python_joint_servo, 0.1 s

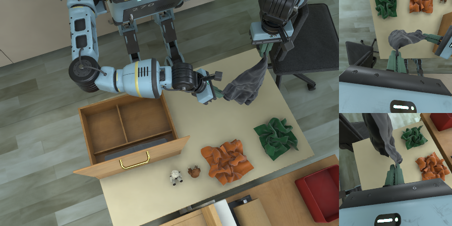R joints 116 18 -84 89 90 -53 -13, 557 89 1007, 19 65 -73, 98 -15 12, 2. L joints 151 37 -97 87 109 -102 34, 529 226 1174, 12 5 -99, -26 -96 -8, 2. Torso joints 403. Base. Camera 902 -242 2017, -31 13 -94, 35 94 1
right.servo_j([2.017, 0.315, -1.463, 1.560, 1.580, -0.925, -0.228])
right.gripper.move(0.002)
left.servo_j([2.636, 0.651, -1.700, 1.523, 1.908, -1.786, 0.602])
left.gripper.move(0.002)
torso.move(0.403)
base.move(0.000, 0.000, 0.000)

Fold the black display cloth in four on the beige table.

right.servo_j([2.051, 0.319, -1.468, 1.546, 1.591, -0.985, -0.248])
right.gripper.move(0.000)
left.servo_j([2.612, 0.669, -1.690, 1.537, 1.871, -1.756, 0.448])
left.gripper.move(0.000)
